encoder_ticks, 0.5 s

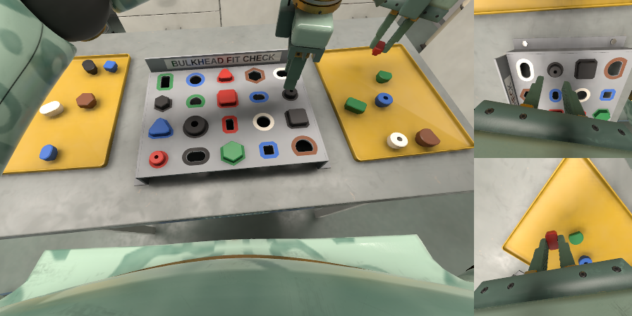R joints 117 51 -99 81 -119 111 24, 596 -355 72, 2 0 -100, -52 -85 -1, 19. L joints 113 -10 -84 72 136 -119 22, 480 -118 96, 1 1 -100, -98 19 -1, 35. Torso joints 199. Base. Head -2 66. Camera 190 -3 358, 41 -1 -91, -4 -100 0
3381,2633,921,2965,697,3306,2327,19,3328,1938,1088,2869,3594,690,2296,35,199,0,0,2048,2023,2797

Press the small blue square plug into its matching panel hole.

3420,2614,953,3136,710,3354,2407,0,3322,2141,1112,3011,3633,639,2264,40,198,0,0,2048,2023,2797
